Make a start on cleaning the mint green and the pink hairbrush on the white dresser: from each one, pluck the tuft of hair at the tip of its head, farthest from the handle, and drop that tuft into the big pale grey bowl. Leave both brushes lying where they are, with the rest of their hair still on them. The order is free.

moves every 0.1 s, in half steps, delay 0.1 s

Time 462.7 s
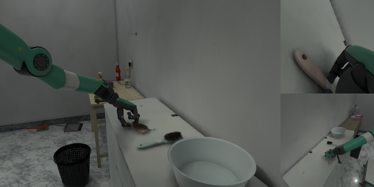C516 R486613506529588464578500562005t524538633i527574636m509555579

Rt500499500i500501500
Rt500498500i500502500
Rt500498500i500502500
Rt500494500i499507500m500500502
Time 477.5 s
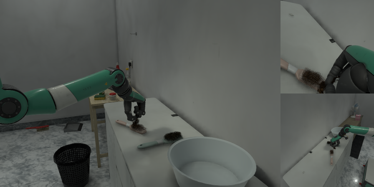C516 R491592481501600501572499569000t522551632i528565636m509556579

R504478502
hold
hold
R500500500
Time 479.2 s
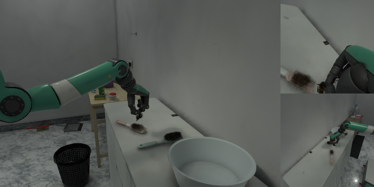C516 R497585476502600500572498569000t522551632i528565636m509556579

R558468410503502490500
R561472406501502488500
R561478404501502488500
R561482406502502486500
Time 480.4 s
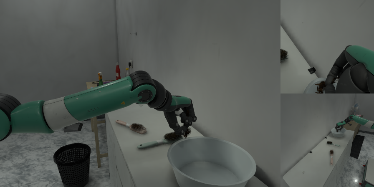C516 R540578411537593507569467565000t522551632i528565636m509556579

R542554430504502484500
R532558451501502488500t504515492
R519554470501502490500
R510544483501502492500
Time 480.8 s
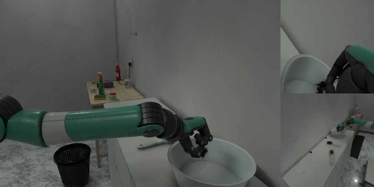C516 R548589399545589508566460564000t522551632i528565636m509556579

R503526494i503485490
R500508498
hold
hold
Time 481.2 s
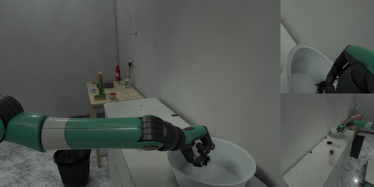C516 R548593398548587508565458563000t523551633i528565636m509556579

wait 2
R500500502
hold
R500498502
hold
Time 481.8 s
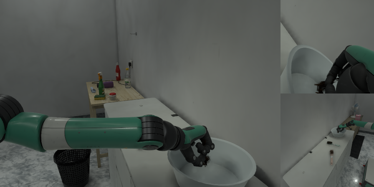C516 R548593398548587508565458563000t523551632i528565636m509556579

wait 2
Rt503511494i502488492m500500501
Rt502497498i499503497m500499506
Rt501481501i498517500m500498510
Rt502476502i497524500m500500508
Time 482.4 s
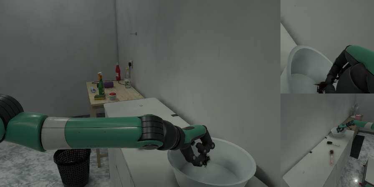C516 R548593398548587508565458563000t523549632i528567634m509555583

Rt501479502i497521501m499500508
hold
Rt500497500i499503500m500500503
hold
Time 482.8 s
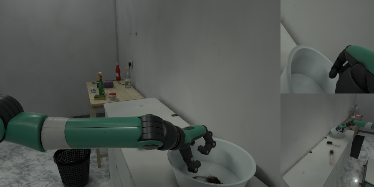C516 R548593398548587508565458563027t525525634i525591635m508554592

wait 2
R497474506496490500500
R494446515490478497500
R486428537483462494500
R475428562479450494500
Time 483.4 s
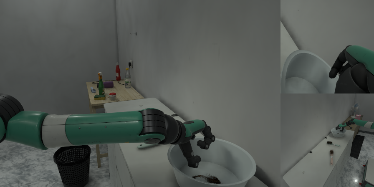C516 R548587400548587509560460569027t524525634i525591635m509554593

R464446591475442493500
R458472610473438491500
R452492619473438491500
R452504619473438491500
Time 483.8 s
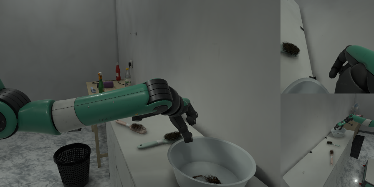C516 R540576418549586513523473593027t524525634i525591635m509554593

R453522617473442491500
R455534612477448491500
R459542596485460494500
R467544577489472495500
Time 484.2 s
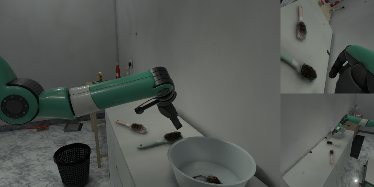C516 R529581446550585517476494597027t524525634i525591635m509554593

R475540558492482497500
R483530540496488498500
R492516519
R497504506500498500500
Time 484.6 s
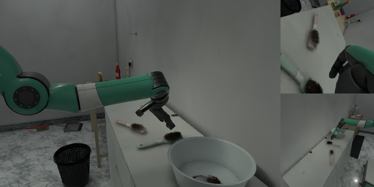C516 R525589457550585519465500594027t524525634i525591635m509554593

hold
hold
hold
hold
hold
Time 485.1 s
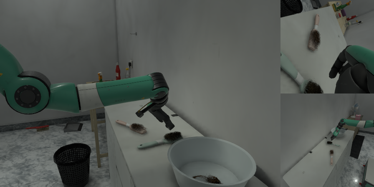C516 R524589458550585519464500593027t524525634i525591635m509554593

R500500498
hold
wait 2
R498516504500500502500t500501500
R493532507497500506500t500503499i500497499m500500499
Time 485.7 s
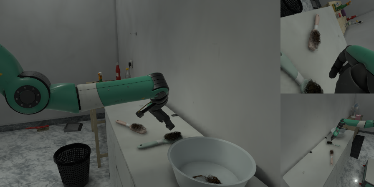C516 R524589458550585519464500593027t524525634i525591635m509554593

R489548511497500508500i500498500m500500501
R489556511497500508500i500499500m500500501
R489560511497500506500t500503499i500497499m500500498
R489556509t500499500i500499500m500500499
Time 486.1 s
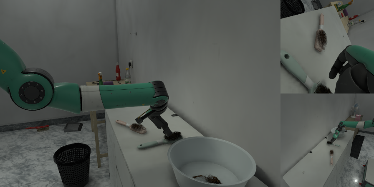C516 R522600460545588517464500593023t524528633i525589635m509554593

R493548505t500501500i500497500m500500499
R496538504t500500501i500500501m500500501
R498528502t500501500i500498500
R500516500i500501500
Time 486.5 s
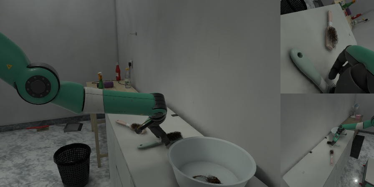C516 R521611461544588517464500593021t524529633i525587635m509554592

R500506500
Ri500501500
R500500500
Rt500504500i501495500
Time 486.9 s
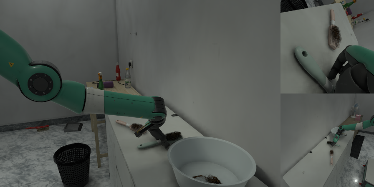C516 R521613461544588517464500593021t524530633i525587635m509555592

hold
Ri501495500
Rt500502500i500495500
Ri500495500
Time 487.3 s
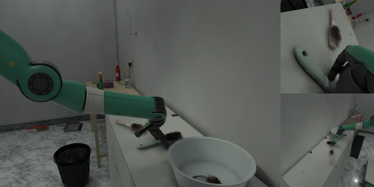C516 R521613461544588517464500593014t525533633i526582635m509555592

Rt499502500i500495500
Rt500503500i501495500
Rt500504500i501495500
Ri501495500
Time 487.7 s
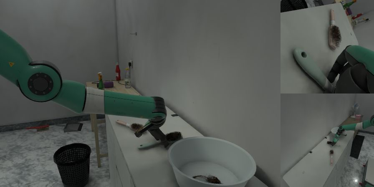C516 R521613461544588517464500593008t524536633i527575635m509555592

Rt500499500i500499500
Rt500501499i500498499m500500499
Rt500504498i500496497m500499496
Rt501506498
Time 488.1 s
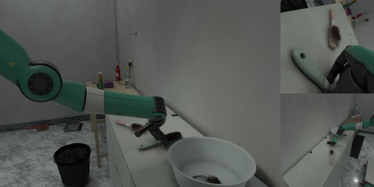C516 R521613461544588517464500593007t524536633i527574635m509555592

Rt501507498i501494498m500500496
Rm500500496
Rm500500496
Rm500500496
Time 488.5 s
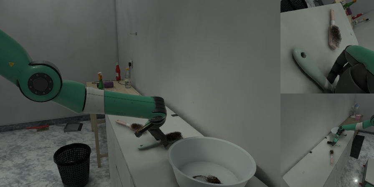C516 R521613461544588517464500593005t524538633i527573635m509554586

R498500500500502502500m500500496
R498498500500506502500
R496498500500514500500i501494497m500500497
R492498499500522500500
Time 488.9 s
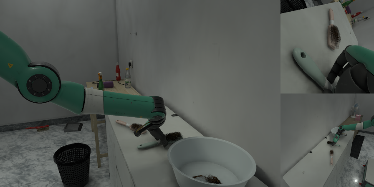C516 R520613461544589515467500594005t524538633i527573635m509554582

R490500497500530500500m500501498
R488500497500538498500
R484500498500546498500
R484500498500550498500
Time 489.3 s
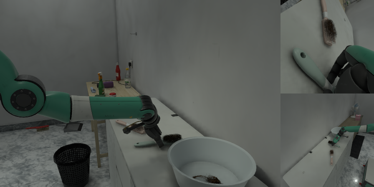C516 R518613460546589504492500600005t524538633i527573635m509555579

R484498496500552498500
R482498496500552500500
R484500498500550500500
R486500498500548498500
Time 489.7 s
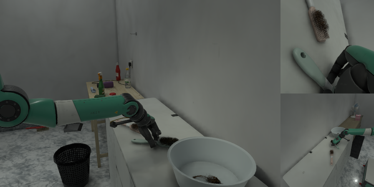C516 R514613458544589486530500595006t524538633i527573635m509555579

R486500498500542498500
R488498499498534500500
R492500497498526500500
R496502500500518498500
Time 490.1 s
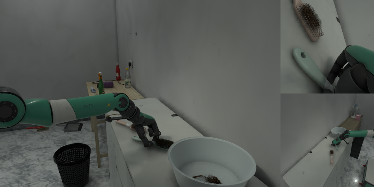C516 R512612457538588473557500582006t524538633i527573635m509555579

R496502500500510500500t500503499i500497499
Rt501500500i500499500
Rt500499500i500501500
Rt500498500i500502500
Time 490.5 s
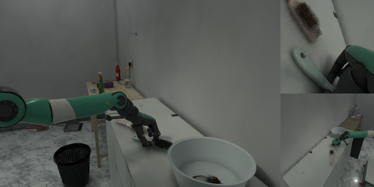C516 R511613457537588471562500578007t525537633i527573636m509555579

Rt500498500i500502500
Rt500497500i500503500
Rt500493500i499510499m500499505
Rt500495500m500499508
R500500500t500498500m500499509
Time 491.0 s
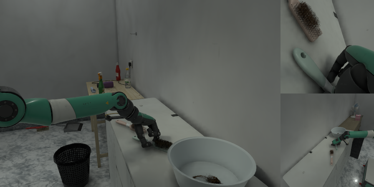C516 R511613457537588471562500579016t524531633i526582635m509554582

Rt500501500m500500508
hold
Rm500501503
hold
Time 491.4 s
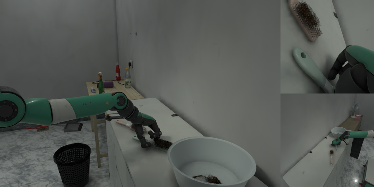C516 R511613457537588471562500579018t524531633i526585635m509554591

hold
R502486498t500494500i499506500
R506468497t500493501i499508501
R517458488504500504500
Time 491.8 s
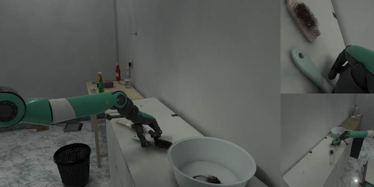C516 R511611457537588471562500579023t524528633i525589635m509554592

R527456479509500511500
R533464474517500524500t500499500
R535478474526500535500
R537486474532500540500
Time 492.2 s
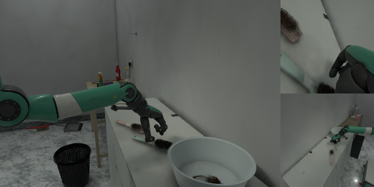C516 R517603453525595480562500579029t524524634i525593636m509554592

R537492474530500538500
R540498470523502529500
R540502470512502515500
R533508475505500507500
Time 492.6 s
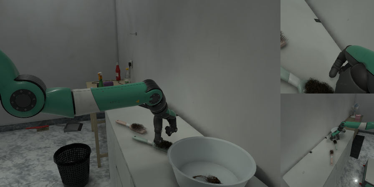C516 R524602447501600499562500578030t524524634i525593636m509554592

R522512482
R511508491
hold
hold
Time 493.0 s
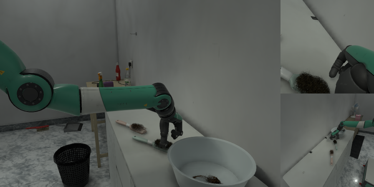C516 R528604444500600500562500579030t524524634i525593636m509555592

hold
R498506504494498503500
R497514506489494509500
R499518506489496509500
R502516504491498507500
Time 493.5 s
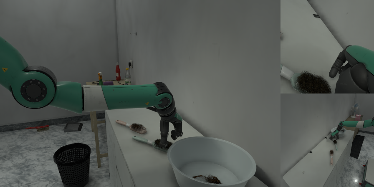C516 R528605445497600496560505580030t524524634i525593636m509555592

R500516502
R500514500
R498512498
R500508498
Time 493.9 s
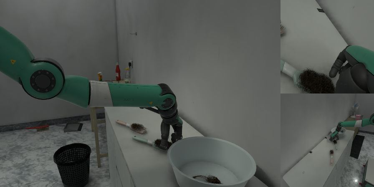C516 R528609445494599492559510580030t524524634i525593636m509555592

R500504500
hold
hold
Rt500505499i500495499
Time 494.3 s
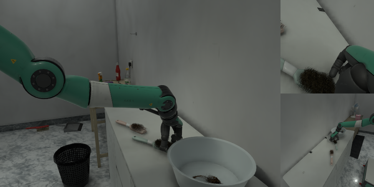C516 R528610445494599492559510580030t524524634i525593636m509555592

hold
hold
Rt500504500i501495500
Rt500501500i500497500
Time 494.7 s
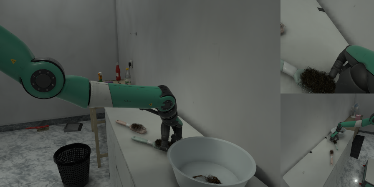C516 R528610445494599492559510580023t524528633i525589635m509555592

Rt500502499i500496499m500500498
Rt500503499m500500497
Ri500496499
Rm500500498
